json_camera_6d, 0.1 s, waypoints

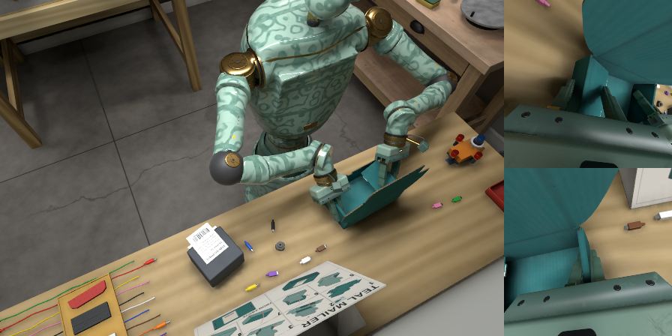R 268 148 1086, 35 89 29, -87 43 -25, 9. L 432 40 1122, -4 93 35, -81 18 -56, 50. Base. Camera 1027, -2 -54 -84
{"right": {"position": [0.268, 0.148, 1.086], "rotation": [0.347, 0.168, -0.923, -0.869, 0.428, -0.249], "gripper": 0.009}, "left": {"position": [0.432, 0.040, 1.122], "rotation": [0.591, 0.307, -0.746, -0.806, 0.183, -0.564], "gripper": 0.050}, "base": [0.000, 0.000, 0.000]}

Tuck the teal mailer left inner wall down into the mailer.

{"right": {"position": [0.269, 0.152, 1.089], "rotation": [0.340, 0.155, -0.928, -0.865, 0.438, -0.244], "gripper": 0.007}, "left": {"position": [0.433, 0.052, 1.129], "rotation": [0.487, 0.230, -0.842, -0.856, 0.318, -0.408], "gripper": 0.050}, "base": [0.000, 0.001, 0.001]}
